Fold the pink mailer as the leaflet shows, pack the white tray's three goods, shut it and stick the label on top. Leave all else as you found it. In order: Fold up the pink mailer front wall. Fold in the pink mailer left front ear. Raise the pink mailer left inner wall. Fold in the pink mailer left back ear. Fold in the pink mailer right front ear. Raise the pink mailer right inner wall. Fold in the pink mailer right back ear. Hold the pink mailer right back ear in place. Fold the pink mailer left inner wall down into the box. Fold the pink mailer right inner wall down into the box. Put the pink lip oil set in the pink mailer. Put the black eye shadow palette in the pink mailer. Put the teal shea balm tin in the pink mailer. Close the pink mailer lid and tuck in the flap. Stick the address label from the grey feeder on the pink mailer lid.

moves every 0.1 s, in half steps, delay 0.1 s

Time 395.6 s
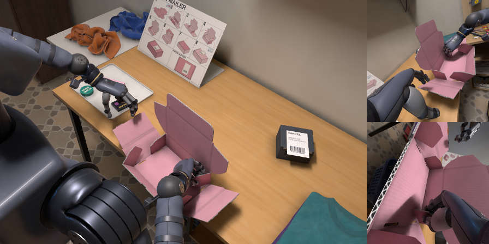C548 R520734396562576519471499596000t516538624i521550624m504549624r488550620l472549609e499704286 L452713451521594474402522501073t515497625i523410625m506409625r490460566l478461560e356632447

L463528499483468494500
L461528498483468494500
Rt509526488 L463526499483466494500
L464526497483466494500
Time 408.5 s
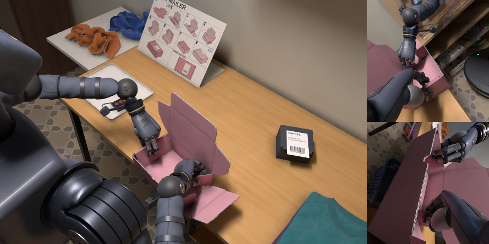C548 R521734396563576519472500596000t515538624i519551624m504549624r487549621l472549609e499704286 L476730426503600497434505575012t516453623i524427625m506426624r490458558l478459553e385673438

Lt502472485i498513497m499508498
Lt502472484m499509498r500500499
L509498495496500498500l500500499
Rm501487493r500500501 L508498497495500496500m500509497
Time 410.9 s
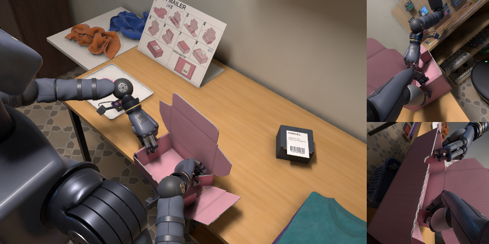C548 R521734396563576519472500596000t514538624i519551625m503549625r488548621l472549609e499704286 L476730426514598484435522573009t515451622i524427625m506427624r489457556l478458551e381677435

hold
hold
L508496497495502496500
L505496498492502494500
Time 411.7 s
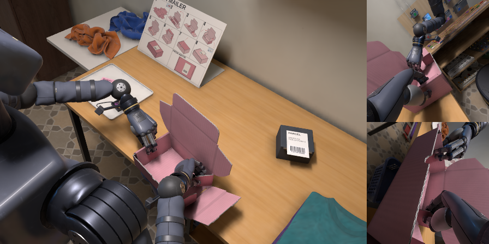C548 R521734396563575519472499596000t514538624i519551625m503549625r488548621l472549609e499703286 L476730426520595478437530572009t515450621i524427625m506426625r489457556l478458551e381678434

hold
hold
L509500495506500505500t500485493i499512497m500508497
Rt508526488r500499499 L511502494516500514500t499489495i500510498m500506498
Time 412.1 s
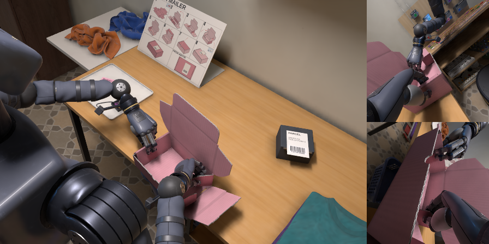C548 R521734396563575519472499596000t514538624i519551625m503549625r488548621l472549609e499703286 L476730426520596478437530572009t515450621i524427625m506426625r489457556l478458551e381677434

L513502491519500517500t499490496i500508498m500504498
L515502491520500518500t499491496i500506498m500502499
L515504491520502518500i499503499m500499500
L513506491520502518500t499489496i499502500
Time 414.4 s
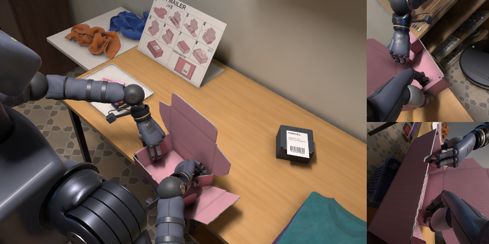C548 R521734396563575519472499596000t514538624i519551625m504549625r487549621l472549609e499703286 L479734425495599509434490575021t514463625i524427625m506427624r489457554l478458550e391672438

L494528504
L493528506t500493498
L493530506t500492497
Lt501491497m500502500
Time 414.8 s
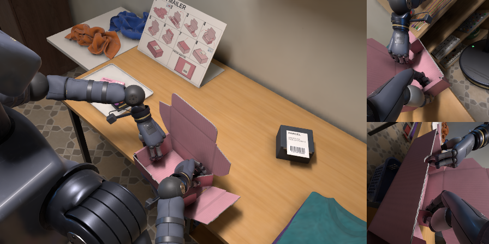C548 R521734396563575519472499596000t514538624i519551625m504549625r487549622l472549609e499703286 L479735425495599509435490575021t514463626i523428625m506427624r490457553l478458550e391672438

Lt501490497m500504500
Lt501489497m500504500
Lt501488496m500504500
Lt501486496
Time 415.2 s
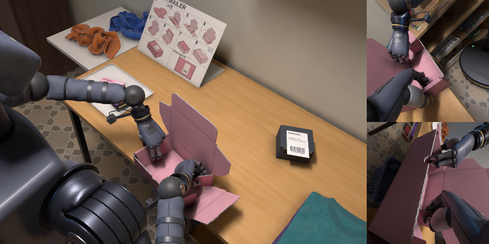C548 R521734396563575519472499596000t514538624i519551625m504549625r487549622l472549609e499703286 L479735425495599510435489575020t515463625i523428625m506429624r490457553l478458550e391672438

Lm500504499r499499503
Lt501485495
Lt501484495m500504499
L493534506t501483495i500499500r500499504
L491538505t501482494m500505498
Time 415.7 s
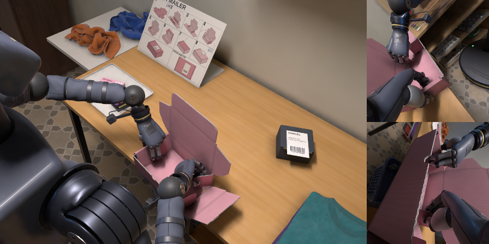C548 R521734396563575519472499596000t514538624i519551625m504549625r487549622l472549609e499703286 L479735425495599510435489575019t515463625i523428625m506430624r489457553l477458551e391672438

L490542507t501481493i500501500
L490546507t501480493i500503500r500498504
L490550507i500505500r499498505
L490552507t501479492i500506500
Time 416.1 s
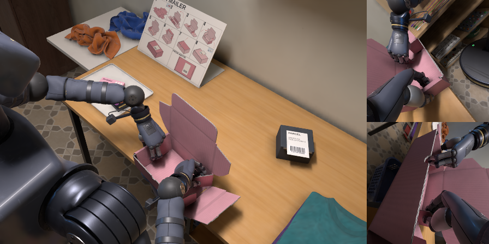C548 R521734395563575519472499596000t514538624i519551624m504549625r487549622l472549609e499703286 L479735425496599511435489575018t515462625i523429625m506431624r490457553l477458551e391672438

Lt501478492m500505499
Lt501477491i500505499
Lt501476491i500505499
Rt509525489m501489494r501497499 Lt501475490i499505499m499503499r500498506
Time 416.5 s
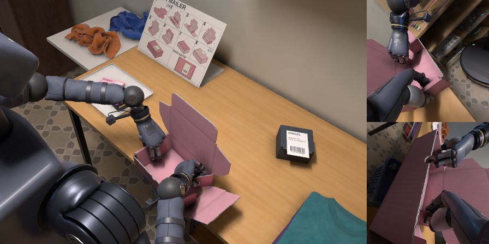C548 R521734395563575519472499596000t514538624i519551624m504550625r487549622l472549609e499703286 L479735425497599511435489575016t515463625i524432625m506432624r489457553l477458551e391672437

Li499506499
Lt500474489
Rm499491496r500497498 L488554508t500473489m500502499
L488556508t500472488i499506498r499498507
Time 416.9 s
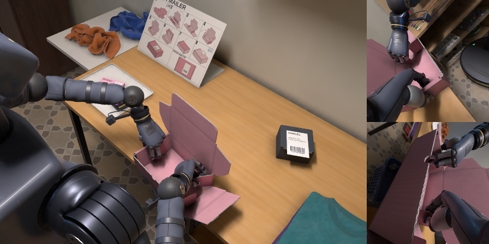C548 R521734395563575519472499596000t515538624i519551624m506550625r487549622l472549609e499703286 L479735425497599512435489575015t515462625i524433625m505433624r490457553l477458551e391672437

hold
Rm501489494 L488558508t501471487i499507498m500501499r499497507
Rm501488493 Lt501470486
L488560508r500497508
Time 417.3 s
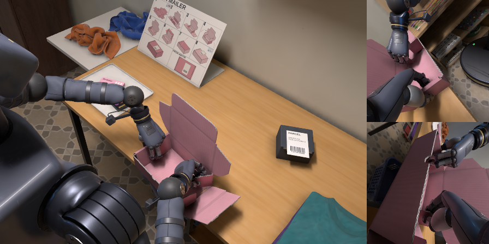C548 R521734395563575519472499596000t514538624i519551625m504550625r487549621l472549609e499703286 L479735425497599512435489575014t515462625i523433625m506433623r489457553l477458551e391672437

Rm499491495 Lt500469486m500501500
Rm497493496 Lt500468485i499508498
Lr499497508
Rm498491495 Lm500501500
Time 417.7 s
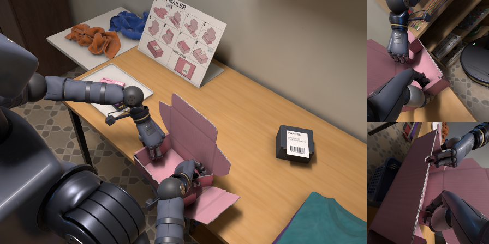C548 R521734395563575519472499596000t514538624i519551624m506550625r487549621l472549609e499703286 L479735425498599512435489575014t515462625i524433625m506432623r490457553l477458551e390672437

Rm500489494 L489560506t500467484m501500500r499496509
L490552507i499509497
Rm502488493 L491542505e509506495
L492534503491498511500
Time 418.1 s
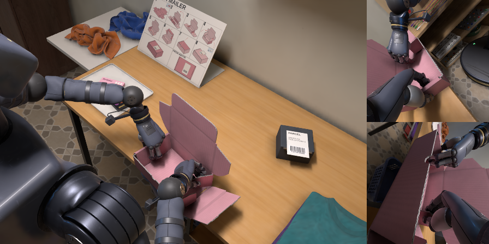C548 R521734395563575519472499596000t514538624i519551624m503549625r487549621l472549609e499703286 L479735425498599512435489575014t515461625i524433625m507432624r489456554l477458551e390672438

L493526501t500468484i499510497m499500500
Rt510526489m499490495r501498499 L496518500493498510500
L496510498493498510500
L499504497i499511497r499497506
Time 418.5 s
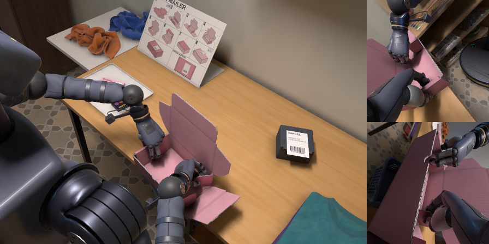C548 R521734396563576519472500596000t514538624i519551624m504549625r487548621l472549609e499703286 L478734426496599512435488575012t514458624i524432625m506431624r489455557l478458551e390671439

Rm503488493 L501498494
L502498495i499512497
Lt503472485r500500502
L503500497498500504500i498513497m500502500
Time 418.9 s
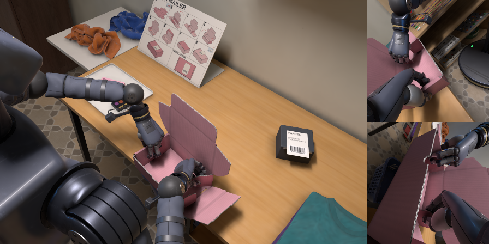C548 R521734396563576519472500596000t515538624i519551624m503549625r487548621l472549609e499703286 L478733425493599510434488575010t513456624i524432625m506431624r488453561l478458551e390670439

Lt503473486i498514496r501501500
Lr501501499
L505500498t504474486i498514495r501502499
Li498507500m498508501r500502497
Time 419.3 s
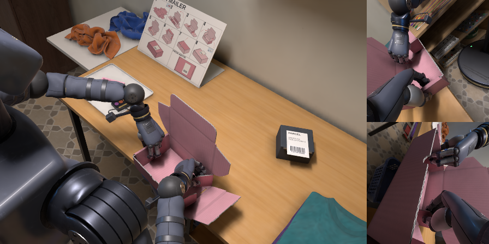C548 R521734396563576519472500596000t515538624i519551624m503549625r487548621l472549609e499703286 L478733425492599510435487575010t513457624i524432625m506431624r489453560l478458551e391670439

hold
hold
hold
Rt508525489i501488495
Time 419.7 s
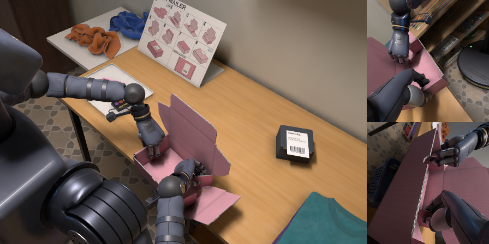C548 R521734396563576519472500596000t515538624i519551624m503549625r487548621l472549609e499703286 L478733425492599510435487575010t513457624i522432626m504432626r489455558l478458551e391670439

Li499508499m500507498
hold
Ri498490495
hold
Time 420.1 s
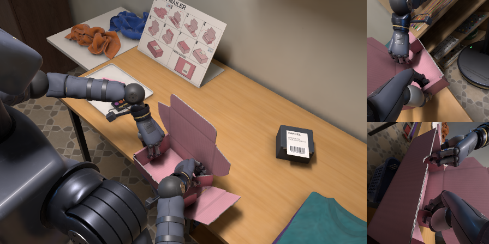C548 R521734396563576519472500596000t515538624i522551625m503548625r487548621l472549609e499703286 L478733425492599509435488575010t513457624i522433627m504433626r489455557l478458551e391670439

hold
L504500500497500497500
L504500502493500492500
L502498501491500491500i499507499
Ri499488495 L502498501490500493500
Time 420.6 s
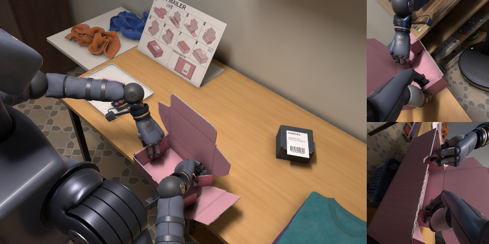C548 R521734396563576519472500596000t514538624i521551624m503549625r487548621l472549609e499703286 L478733425496600505435493575009t512457624i522433627m504433626r489455558l478458551e389671438

L503498503490500493500
L503498503491498491500
L501498503489498491500
L501498503489498491500
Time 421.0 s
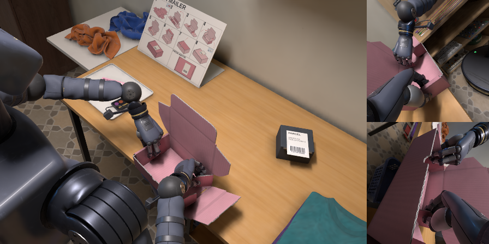C548 R521734396563576519472500596000t514538624i521551625m503549625r487548621l472549609e499703286 L478733425501600499435501576009t512458624i522434627m504434626r489455558l478458551e387673437

L501500503488498492500i499506499
L501498503488498492500
L502498501488498492500
L502498501488498492500
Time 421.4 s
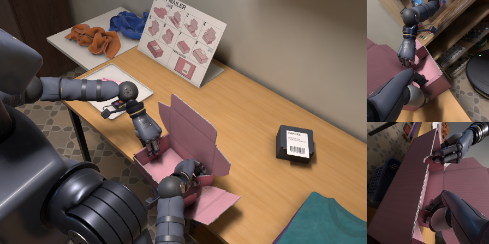C548 R521734396563576519472500596000t514538624i521551625m503549625r487548621l472549609e499703286 L478733425507600493435510575009t513458624i521434627m503434626r489455558l478458551e385674436

L501498503488500492500
L501500503488500492500
L502500501492498494500
hold
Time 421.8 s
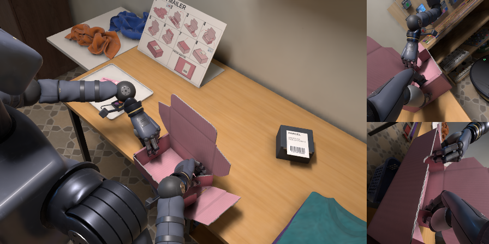C548 R521734396563576519472500596000t514538624i521551625m503549625r487548621l472549609e499703286 L478733426513598486436520574009t513457624i521434627m503434626r489455558l478458551e383677435

hold
L503500497510500502500
L502500495523498504500
L503502493529498504500
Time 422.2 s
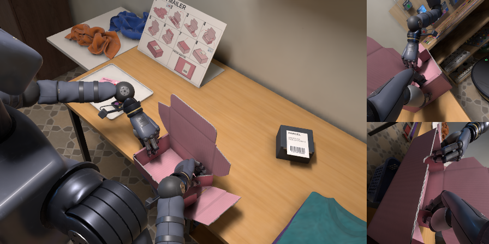C548 R521734396563576519472500596000t514538624i521551625m503548625r487548621l472549609e499703286 L477733426513599491436516575008t514457623i521433627m504434627r489455558l478458551e382676436

L503502493531500505500e498480514
L503502493531500505500i499507499
L505504494531500503500
L503504493531500503500i499508499
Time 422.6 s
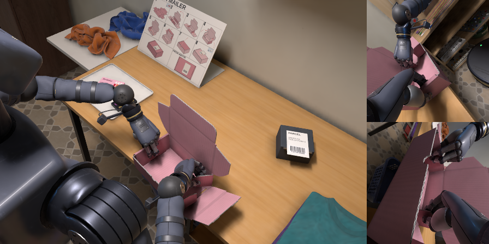C548 R521734396563576519472500596000t514538624i521551625m503549625r487548621l472549609e499703286 L477733425511599510435499576008t513456623i521433628m503433626r489455557l478458551e382673438

L503504493530500502500
Rt509525488i499488494r500499500 L504504495514500498500
L503504499498500495500
L502502501491500491500
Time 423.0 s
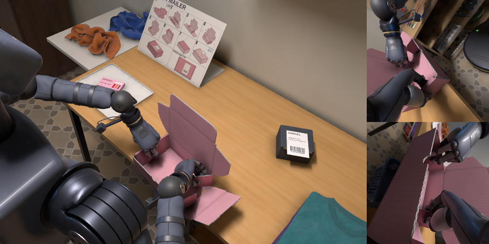C548 R521734396563576519472500596000t515538624i521551625m503549625r487548621l472549609e499703286 L477733425510596527435486575009t514457623i520432628m504434626r489455557l478458551e382672438

L502502501491498491500
L502500501491500491500
L502500501489500491500
L503500499489500491500
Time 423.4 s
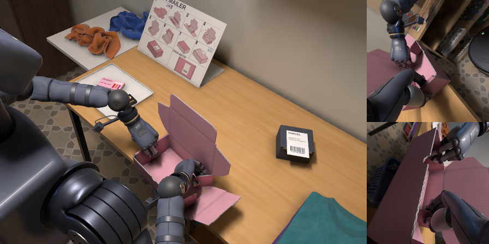C548 R521734396563576519472500596000t515538623i520551624m503548625r487548621l472549609e499703286 L477733425517597519435497576008t513456623i520432628m504433626r489455557l478458551e377673437

L503498499490500489500
L503498499490500489500
L503498499489500491500
L503498499487500490500
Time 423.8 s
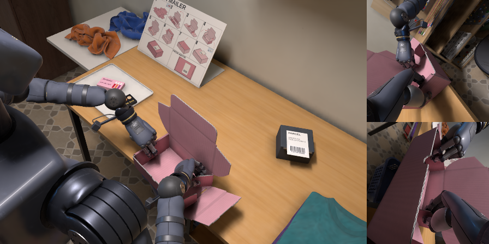C548 R521734396563576519472500596000t515538623i520551624m503548625r487548621l472549609e499703286 L477733425525596511435508575006t513454622i520433628m504433626r489455557l478458551e374675436

L504500500488500488500
L504500500490500489500
L503498499489500491500i499507499
hold
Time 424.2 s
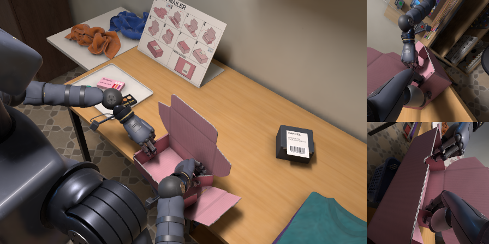C548 R521734396563576519472500596000t515538623i520551624m503548625r487548621l472549609e499703286 L477733425531595504436518574005t513453622i520434628m504433626r489455558l478458551e372676434

Lt504478488
L505498498
hold
hold
L506500496500500509500
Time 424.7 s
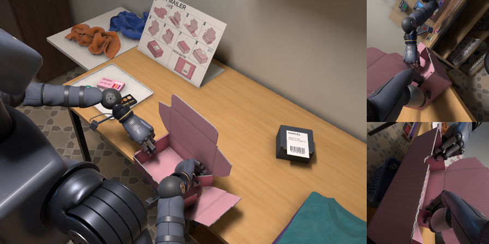C548 R521734396563576519472500596000t515538623i520551624m503548625r487548621l472549609e499703286 L477733426533594501436522574005t513453622i519433628m504433627r489455558l478458551e372677434

L508500497502500521500e529480518
L511500496502502525500
L511502496503502528500
L509502495503500528500
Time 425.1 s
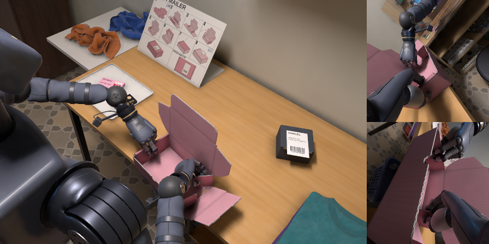C548 R521734396563576519472500596000t515538623i520551624m503548625r487548621l472549609e499703286 L477733426520598502434512574005t513453622i519434628m504433627r489456557l478458551e376674436

L509502495503500528500i499507499m500506498
L509502495503502528500
L509506495503502528500
L506510496502500521500
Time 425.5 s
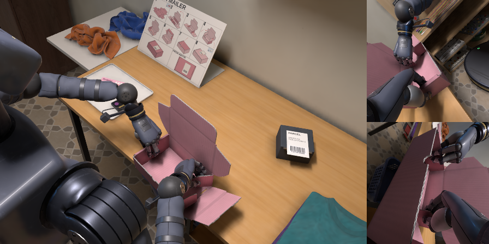C548 R521734396563576519472500596000t515538623i520551624m503548625r487548621l472549609e499703286 L477733425500600506434496575006t513455623i518434628m503434626r489455556l478458551e387670439

L503514497503498512500
L503518497
L501522498
L501524498
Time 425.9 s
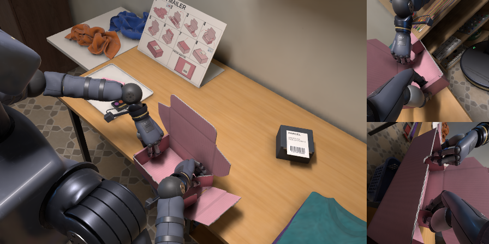C548 R521734396563575519472500596000t515538623i520551624m503548625r487548621l472549609e499703286 L478733425497600508434492574006t513456623i518435628m503435626r489456556l478458551e389670439

Rt509525490m502488493 L500528500498500505500
L500530500
L500532500
Rm501490494 Li500506499
hold
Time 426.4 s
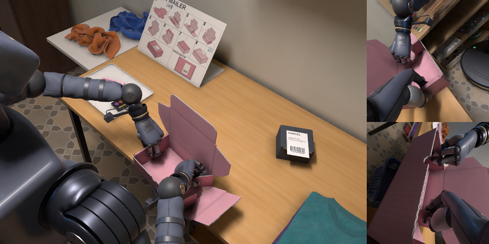C548 R521734396563575519472500596000t515538624i520551624m505549625r487548621l472549609e499703286 L478733425497600508434492575006t514456623i518435628m503435625r489456556l478458551e389670439

Li499506499
Rm503487491
hold
Rm503488492 L497534501
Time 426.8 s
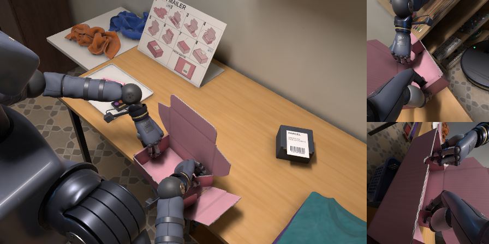C548 R521734396563575519472500596000t514538624i520551624m504548625r487548621l472549609e499703286 L478733425497600508434492575006t514456623i517435628m503436625r489456556l478458551e389670439

Rm501490495r500498499 L497536501
L497538501
Rm501489494 L497540501
Rm500490494 L497542501
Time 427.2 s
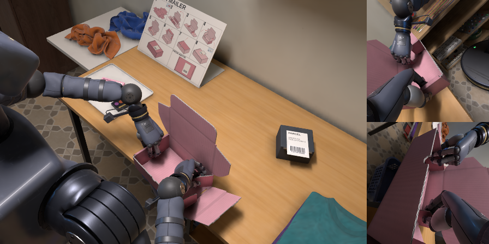C548 R521734395563575519472500596000t515538624i520551624m505549625r487548621l472549609e499703286 L478733425498600508434493575006t514456623i517435628m503436625r489456555l478458551e389670439

Rm499491495
Rt509525489m498492496
Rm499491495 L497542503
Rm500489494
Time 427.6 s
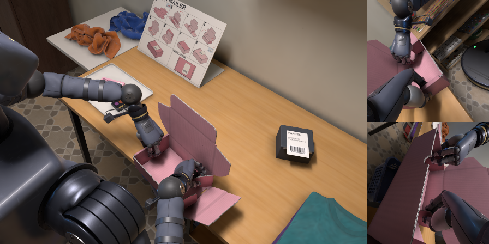C548 R521734395563575519472500596000t515538624i520551624m504549625r486548621l472549609e499703286 L478733425498600508434493575006t514456623i517436628m503436625r489456555l478458550e389670439

Rm501488493
Rm501489493 L497544503
Rm497494496 L497546503
Rm499491495 L497548503
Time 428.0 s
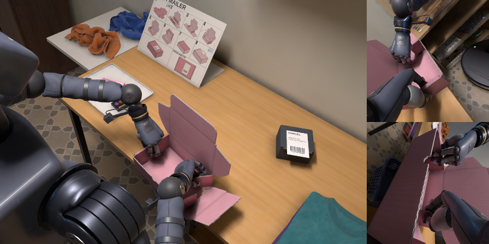C548 R521734395563575519472500596000t515538624i521551624m503549625r486548621l472549609e499703286 L478733425498600508434493575006t514456623i517436628m503436625r489456555l478458550e389670439

Rm503487492 L497550503
L495552502
L494554504i500506499
Rm502488493 L494556504
